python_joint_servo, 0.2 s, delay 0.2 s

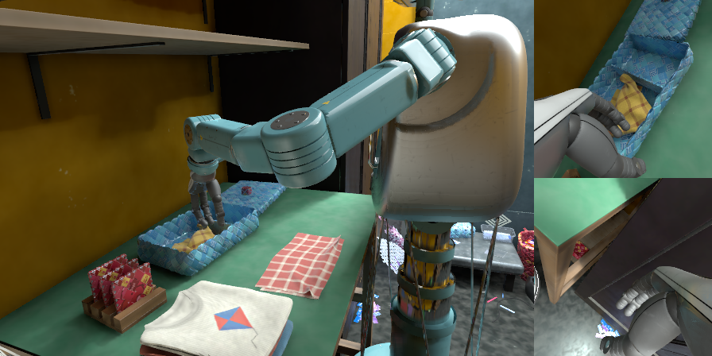R joints 23 93 -96 126 -9 -34 97, 140 -401 771, -34 0 -94, 94 0 -34, 42, tips 15 18 124, 21 75 126, 4 75 125. L joints 56 58 -58 98 70 -70 9, 472 304 918, -29 8 -95, -85 43 30, 42, tips 15 -18 125, 21 -76 125, 4 -75 125. Torso joints 348. Base. Camera 44 973 1258, 38 -88 -30, -92 -38 -5
right.servo_j([0.405, 1.621, -1.668, 2.198, -0.153, -0.585, 1.697])
right.gripper.move(0.042)
right.move_thumb(0.015, 0.018, 0.124)
right.move_index(0.021, 0.075, 0.126)
right.move_middle(0.004, 0.075, 0.125)
left.servo_j([0.973, 1.012, -1.007, 1.719, 1.225, -1.228, 0.161])
left.gripper.move(0.042)
left.move_thumb(0.015, -0.018, 0.125)
left.move_index(0.021, -0.076, 0.125)
left.move_middle(0.004, -0.075, 0.125)
torso.move(0.348)
base.move(0.000, 0.000, 0.000)

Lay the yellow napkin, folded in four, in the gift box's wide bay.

right.servo_j([0.405, 1.621, -1.669, 2.199, -0.156, -0.585, 1.699])
right.move_thumb(0.016, 0.018, 0.124)
right.move_middle(0.004, 0.076, 0.126)
left.servo_j([1.099, 0.823, -1.019, 1.359, 1.119, -1.333, 0.264])
left.move_thumb(0.015, -0.019, 0.124)
left.move_index(0.021, -0.076, 0.126)
left.move_middle(0.004, -0.075, 0.126)
